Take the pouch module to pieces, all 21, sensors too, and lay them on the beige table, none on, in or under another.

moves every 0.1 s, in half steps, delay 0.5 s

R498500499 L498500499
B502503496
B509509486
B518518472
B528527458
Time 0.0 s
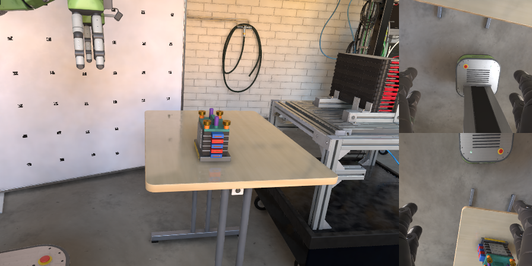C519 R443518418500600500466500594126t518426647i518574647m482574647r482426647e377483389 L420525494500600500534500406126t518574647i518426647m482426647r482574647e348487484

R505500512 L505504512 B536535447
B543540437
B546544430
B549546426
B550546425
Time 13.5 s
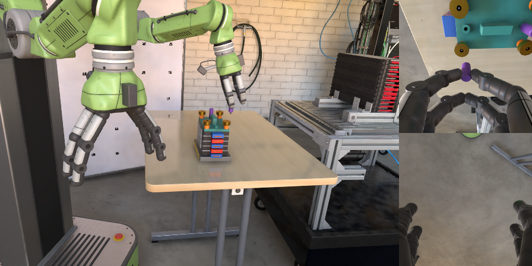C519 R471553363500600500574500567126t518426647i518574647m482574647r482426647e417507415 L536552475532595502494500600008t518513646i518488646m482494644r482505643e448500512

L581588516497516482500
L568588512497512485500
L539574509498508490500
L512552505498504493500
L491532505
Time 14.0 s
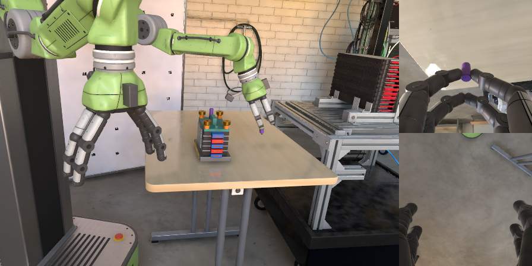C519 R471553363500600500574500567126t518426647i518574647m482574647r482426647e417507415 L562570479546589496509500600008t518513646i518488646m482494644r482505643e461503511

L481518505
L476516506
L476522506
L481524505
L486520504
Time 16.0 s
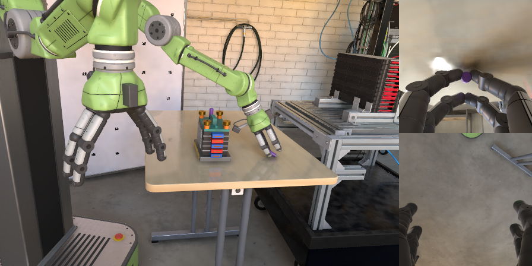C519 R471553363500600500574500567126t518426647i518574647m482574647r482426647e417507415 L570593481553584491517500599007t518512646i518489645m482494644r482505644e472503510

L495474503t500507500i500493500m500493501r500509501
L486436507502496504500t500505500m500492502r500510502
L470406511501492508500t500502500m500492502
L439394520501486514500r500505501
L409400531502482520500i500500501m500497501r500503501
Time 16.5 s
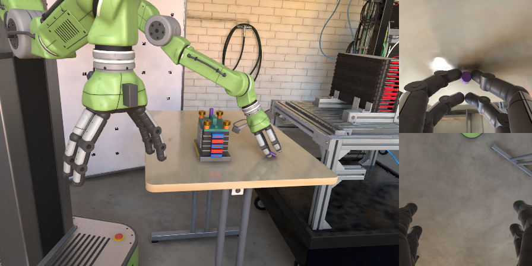C519 R472553363500600500574500567126t518426647i518574647m482574647r482426647e417507415 L570593481553584491517500599011t518514646i518487646m482491644r482507644e472503510

L394410536502478523500
L387418538502476525500
L382434542502478525500m500499500
L377450543501480524500
L384476541500484518500
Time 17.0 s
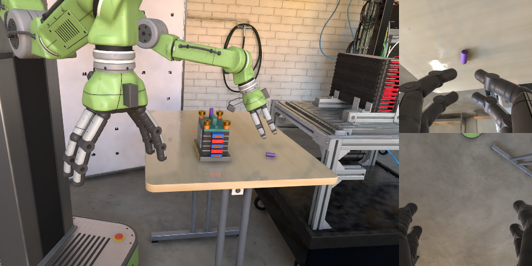C519 R471553363500600500574500567126t518426647i518574647m482574647r482426647e417507415 L561574484548588495510500599023t518519646i518481646m482482646r482518646e461506513

L401492534500488513500
L438502521499492510500
hold
hold
hold
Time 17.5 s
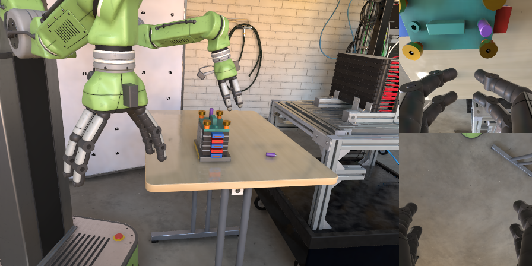C519 R472553363500600500574500567126t518426647i518574647m482574647r482426647e417507415 L531557494531595502492501600023t518519646i518481647m482481647r482519647e441504520

hold
hold
L495498503
hold
hold
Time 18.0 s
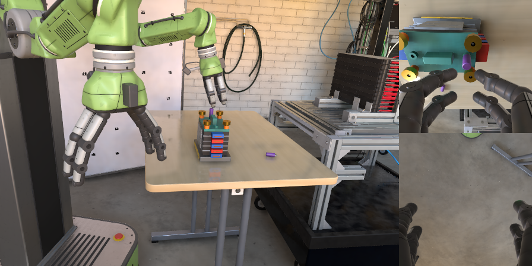C519 R472553363500600500574500567126t518426647i518574647m482574647r482426647e417507415 L521557498527596503487500599023t518519646i518481647m482481647r482519647e432504523

hold
L499514502
L499528502
L499530502
L499522502
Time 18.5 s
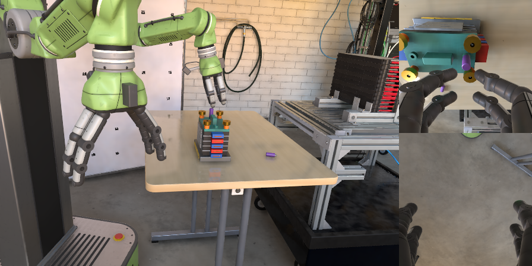C519 R471553363500600500574500567126t518426647i518574647m482574647r482426647e417507415 L520557498526596503487500599023t518519646i518481647m482481647r482519647e432504523

L499512502
hold
hold
Li500499500
hold
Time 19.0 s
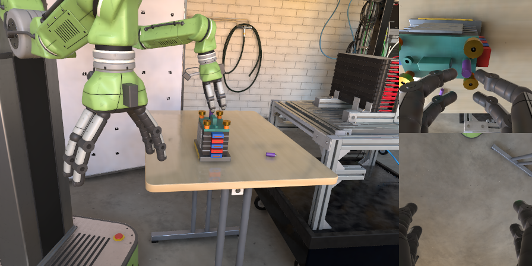C519 R472553363500600500574500567126t518426647i518574647m482574647r482426647e417507415 L520562498526596503487500599023t518519646i518481647m482481647r482519647e432505523

hold
L499500502
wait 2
Lt500496500i500505500m500505500r500495500
hold
Lt500496500i500505500m500505500r500495500
Lt500496500i500505500m500505500r500495500
Lt500496500i500504500m500505500r500496500
Lt501500500i500502499m500501499r500498499
Lt500495497i500510496m500508496r500491496
Lt500489494i500518491m500515492r500484492
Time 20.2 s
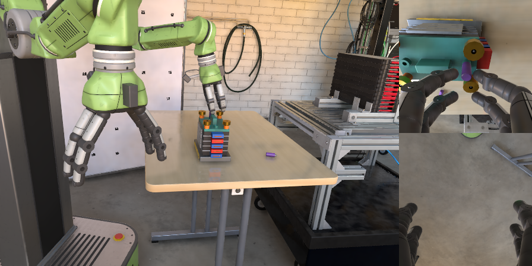C519 R472553363500600500574500567126t518426647i518574647m482574647r482426647e417507415 L520563498526596503487500599017t518516646i518484647m482483647r482516647e432506523

Lt500485493i500522489m500520490r500480490
Lm500515492r500485492
Lt500485494m500515493
hold
hold
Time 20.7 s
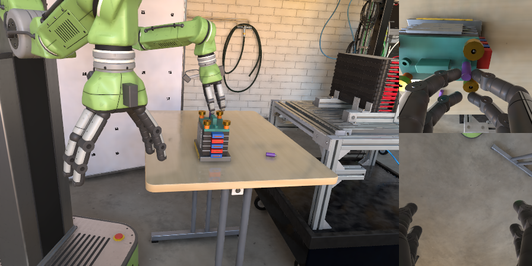C519 R471553363500600500574500567126t518426647i518574647m482574647r482426647e417507415 L520563498526596503487500599011t518515646i518487647m482489645r482510646e432506523

hold
L499486502
L500472500
L508450499500502497500
L524438499501504496500
L557450501502506491500
L589480499502508488500
L606520498502510486500
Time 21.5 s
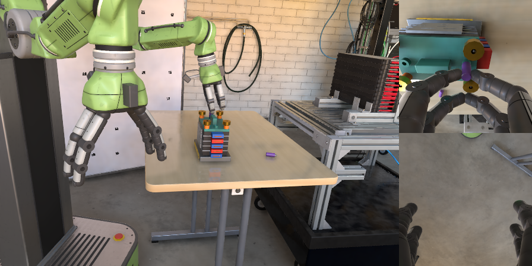C519 R472553363500600500574500567126t518426647i518574647m482574647r482426647e417507415 L520562498526596503487500599008t518513646i518489646m482494643r482505643e432506523

L606548498501510483500
L601568498500512482500
L598576498500512479500
L595580499498512477500
L592582499500512479500
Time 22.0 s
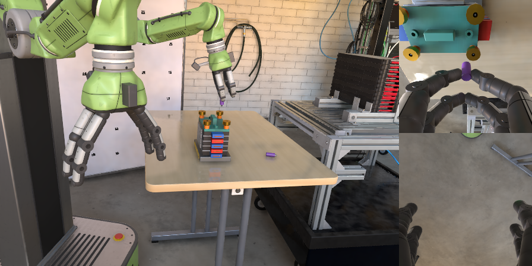C519 R471553363500600500574500567126t518426647i518574647m482574647r482426647e417507415 L531552497532595503491500600008t518513646i518489646m482494643r482505643e440503521

L584586500500512482500
L571588499499510483500
L543572499
L514552502
L493532502
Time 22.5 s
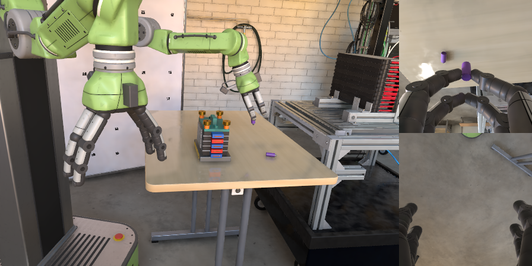C519 R472553363500600500574500567126t518426647i518574647m482574647r482426647e417507415 L559568497545590500501500600008t518513646i518489646m482494643r482505643e456505518

L481520505
L476516504
L476522504
L482524503
L487522503
